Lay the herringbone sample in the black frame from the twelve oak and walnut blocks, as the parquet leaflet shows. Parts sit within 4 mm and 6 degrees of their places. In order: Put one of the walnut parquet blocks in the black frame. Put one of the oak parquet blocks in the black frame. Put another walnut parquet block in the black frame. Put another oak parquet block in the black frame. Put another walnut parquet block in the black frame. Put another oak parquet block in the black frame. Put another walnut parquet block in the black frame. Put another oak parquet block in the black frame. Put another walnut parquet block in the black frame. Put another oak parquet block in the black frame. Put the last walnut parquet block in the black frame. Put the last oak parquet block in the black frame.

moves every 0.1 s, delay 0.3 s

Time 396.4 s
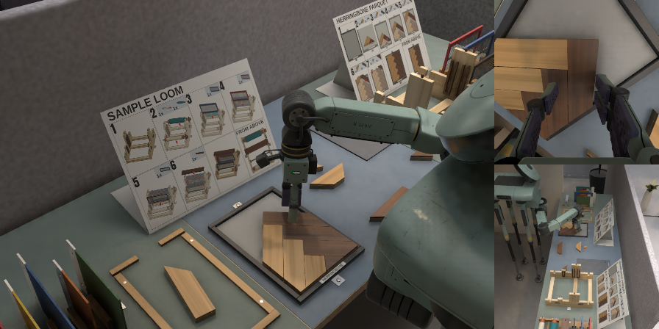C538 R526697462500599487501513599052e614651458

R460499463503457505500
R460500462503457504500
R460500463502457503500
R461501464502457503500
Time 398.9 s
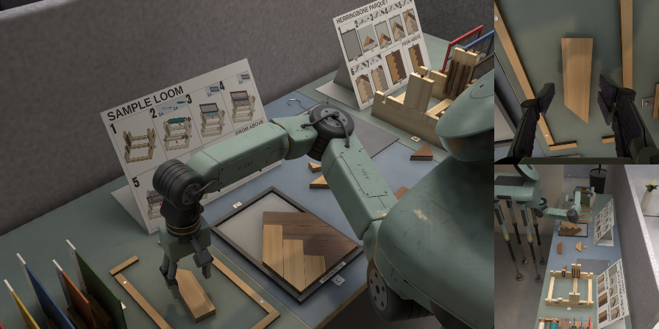C538 R471701412500600500414500449062e542651467

hold
R500500500
R500500500500500500471
hold
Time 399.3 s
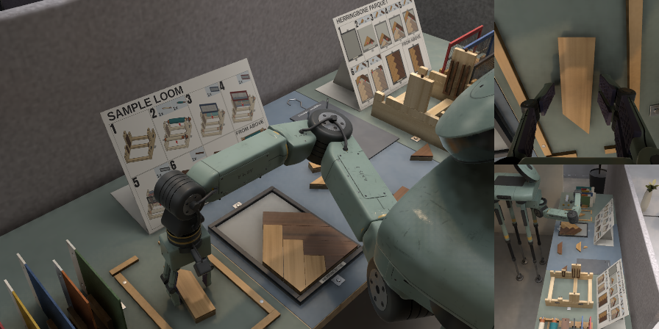C538 R471707412500600500414500449062e542653468

R500500500
hold
hold
hold
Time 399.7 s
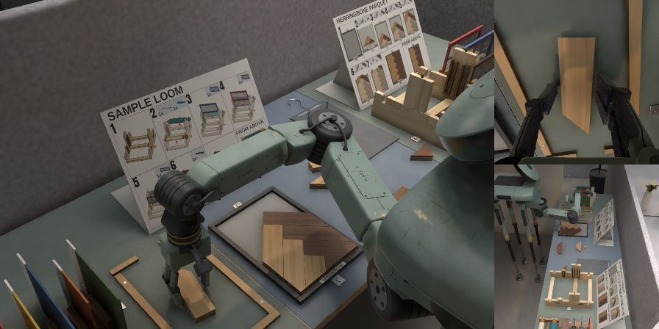C538 R471707412500600500414500449051e542653468

hold
hold
hold
hold
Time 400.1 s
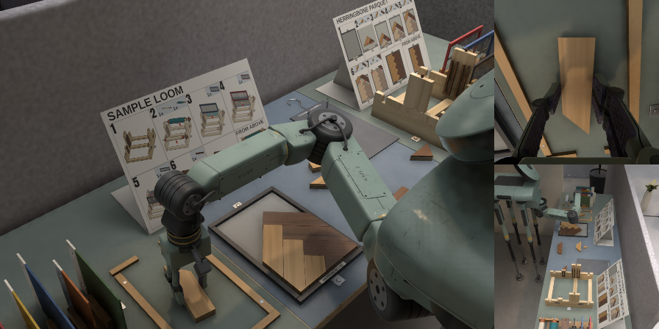C538 R471707412500600500414500449044e542653468

R500491500
R500481501500501500500
R502469503500507500500
R505463507500516500500
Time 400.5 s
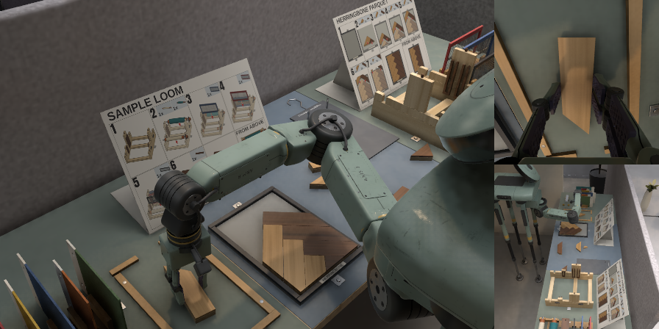C538 R471706412500600500414500449043e542653468

R509470512500529499500
R513482516500538498500
R514492518501543498500
R514497518501544498500
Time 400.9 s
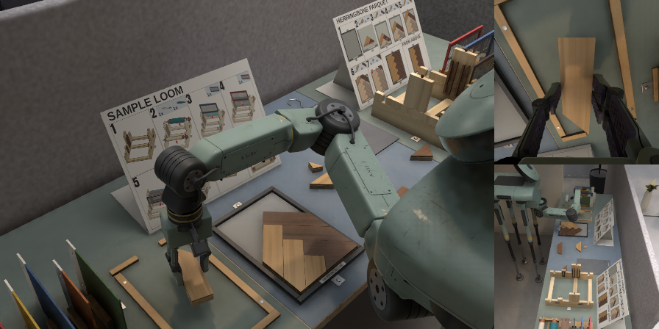C538 R473693415500600500406500465043e544647467

R514499519501544498500
R514500519501543498500
R514500518502543498500e521489498
R514500518502544498500e519499501
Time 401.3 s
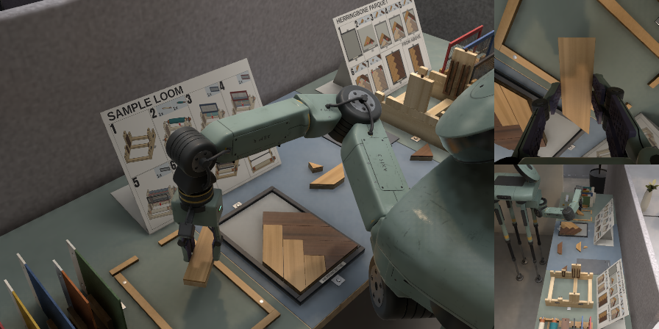C538 R479690422503600500404503528043e554639467

R513500518503544498500e518497500
R513500518503544498500e517499500
R514500518503544498500e517500500
R513502518503544499500e518496498
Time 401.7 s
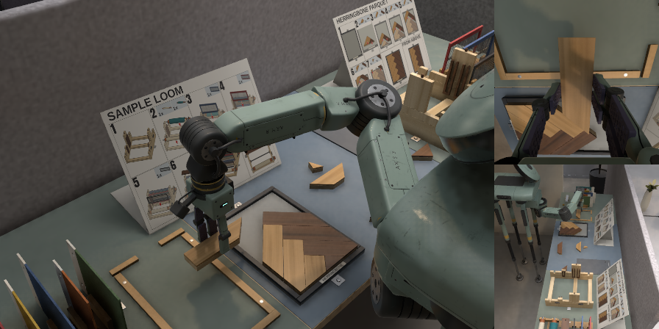C538 R485690430505600499441504581043e563635466

R513503518504544498500e516501500
R513503516504543498500e514503500
R512504517504544498500
R512505516504544498500e514496497
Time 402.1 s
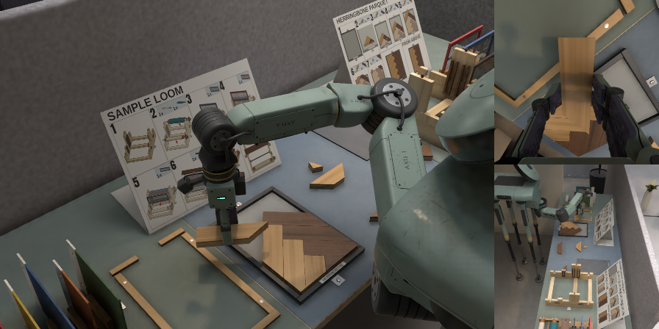C538 R491690438507600500504500600043e571634466

R512506515504543498500e513503500
R512507516505543498500e513498498
R511508515505544498500e511503500
R511509514505543499500e511505500
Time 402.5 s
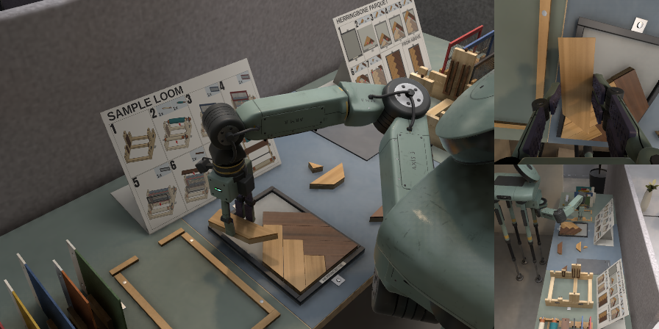C538 R495692444510600500558494581043e577634465

R509509512505538499500e509499498
R508507510505531498500e506502500
R505505506503520499500e503509503
R502504503501510500500e502510503
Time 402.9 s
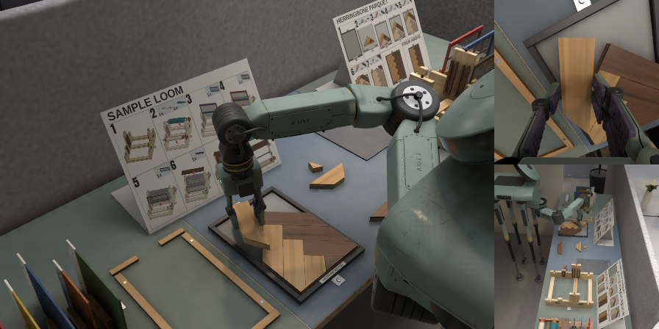C538 R501696452512599499597488522043e582635465

R501501501500504500500e500506502
hold
hold
hold
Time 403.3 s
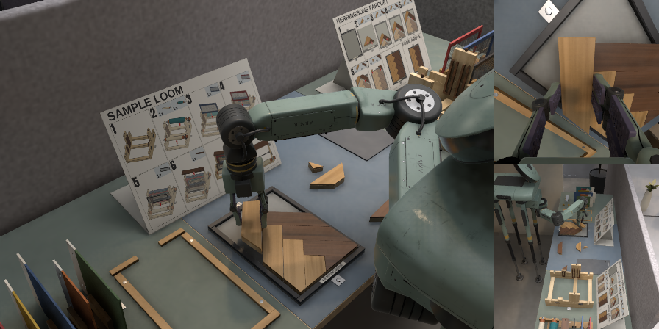C538 R503698454513599499599487497043e584638466

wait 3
R499504501
R498509502
R499511501
R500509499
R501507498
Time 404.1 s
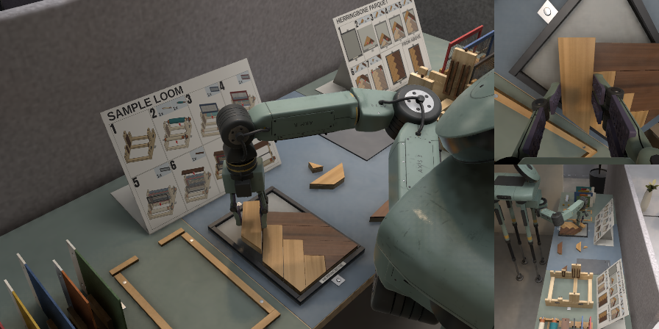C538 R502699454513599499599487496043e584639466

R501506497
R501504497
R501502497
R501501498
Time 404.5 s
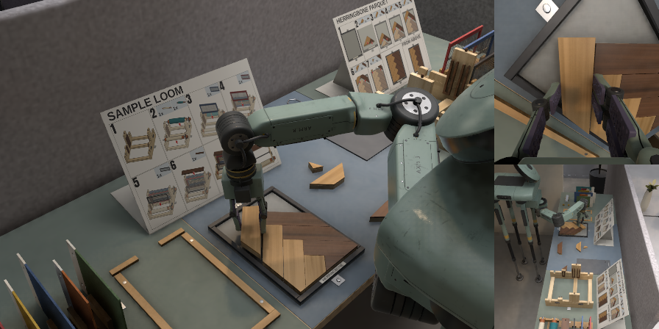C538 R502703454513599499599487496043e584640467

R501501498
hold
hold
hold
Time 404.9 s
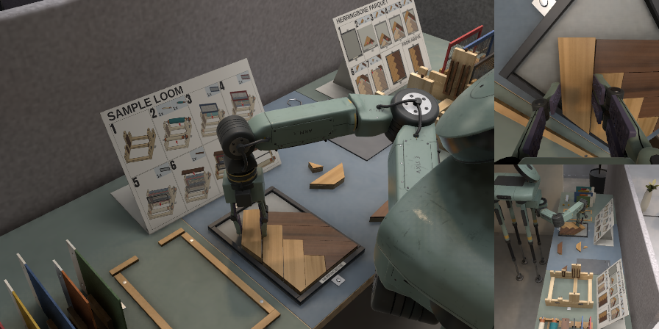C538 R503704453513599499599487496043e584641467

R500500500500500500510
R500500500500500500509
hold
hold
hold
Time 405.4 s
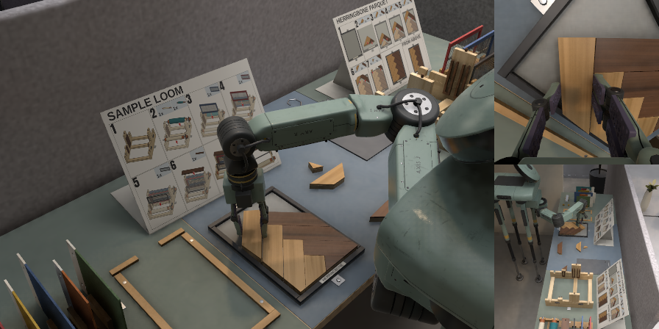C538 R503704453513599499599487496043e584641467

hold
R502500500
R505499500
R505499500
R503500500
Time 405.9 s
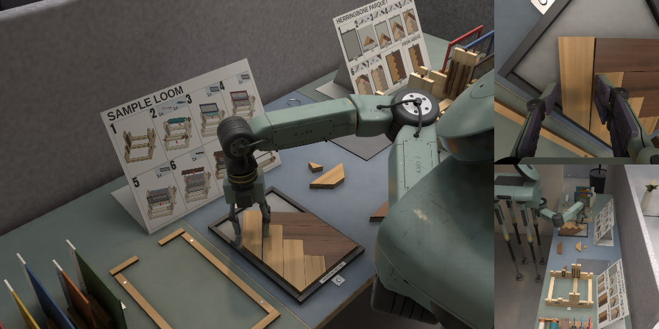C538 R503704453513599499599487496052e584641467

R501496500
R500487500
R503477502501501500500
R508468503501502500500
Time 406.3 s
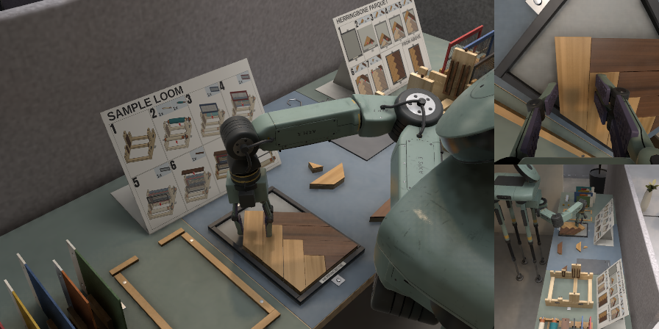C538 R504704452513599499599487496052e586641466

R521469507501505500510
R536480511500508501500
R548492514500511502500e553504481
R552498515501512502500e556510478
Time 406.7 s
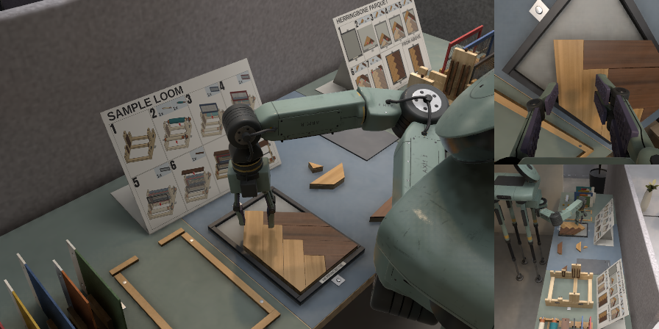C538 R506695453513599500599487494052e588636464

R553500515501512502500
R553500515501511501500
R554500515501511501500
R554500515501512501500
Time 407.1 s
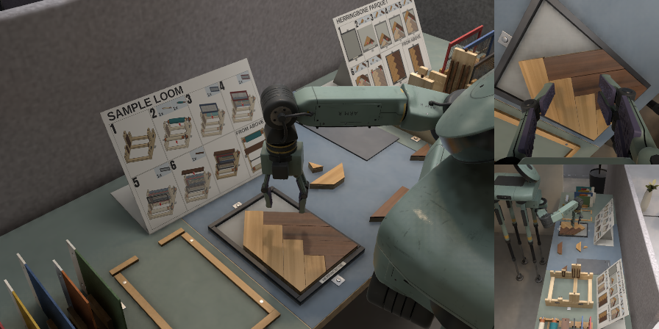C538 R525690459510600500597490480062e609637456

R554500515501512502500
R553500515501512502500e534499456
R553501515500512501500e530495455
R554502515500512501500e525503460
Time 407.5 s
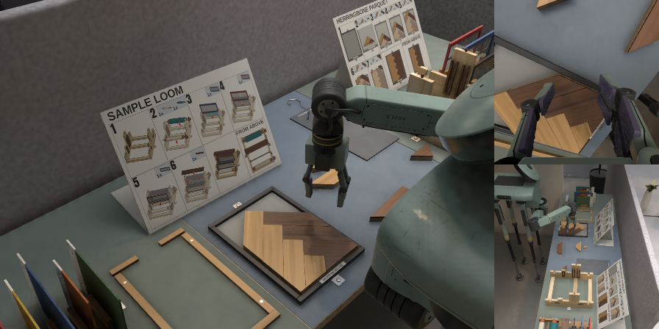C538 R545690464507600500594493465062e630641442

R552505515501512502500e522513466
R551509515501512502500e519516469
R544511512500511501500e514514476
R533511509500509500500
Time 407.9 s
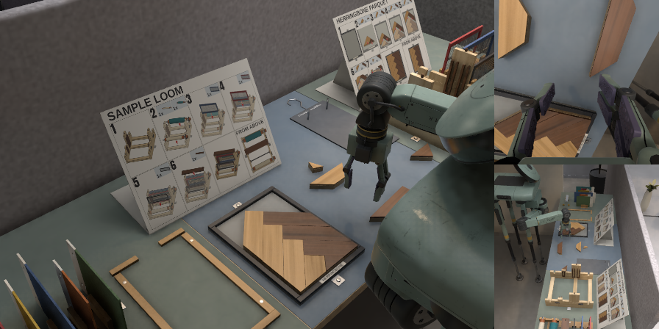C538 R571690472503600499585497447062e644643423

R521508506500506500500
R510505503
hold
hold
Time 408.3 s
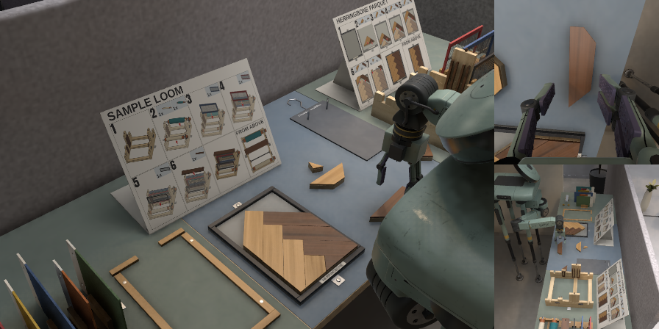C538 R590694477500600499575499434062e650649412

R500500500
hold
hold
hold
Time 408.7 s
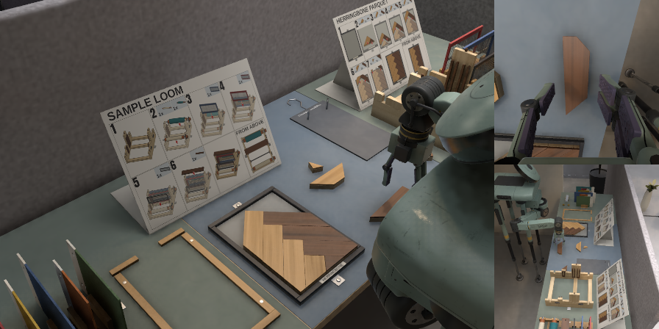C538 R593695478500600499574500432062e651650411

R500507500
R500514501
R500520501
R499521500
R499518500501501500500
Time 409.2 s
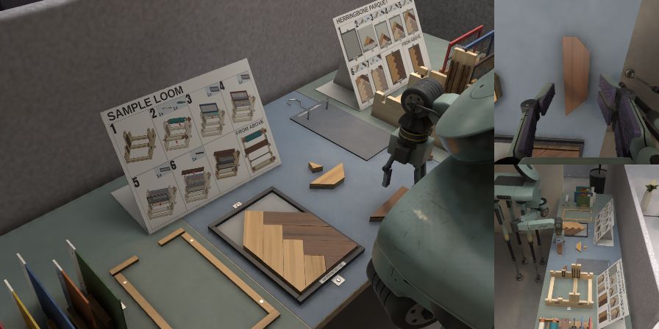C538 R593697478500600499574499432062e651650411

R500513500
R500507500
hold
hold
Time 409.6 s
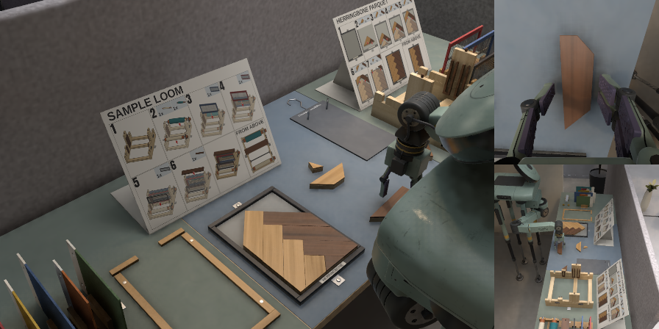C538 R592705478500600500573500432062e652654411

R500500500500500500471
hold
hold
hold
hold
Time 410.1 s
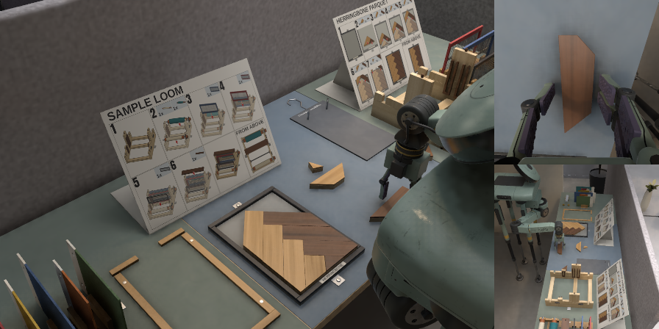C538 R592707478500600500573500432060e652655411

hold
hold
hold
hold
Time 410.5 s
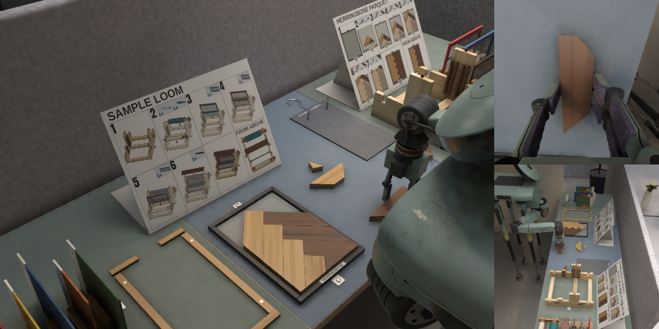C538 R592707478500600500573500432044e652655411

hold
R500492500
R500482500500499500500
R497470500500497500500
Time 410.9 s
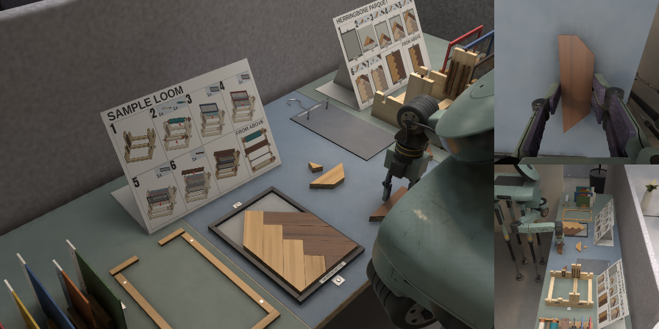C538 R592707478500600500573500432043e652655411

R492463500499493500500e493473504
R479468499498483500500e489470511
R466480499498473500500e486482523
R457491500498465501500
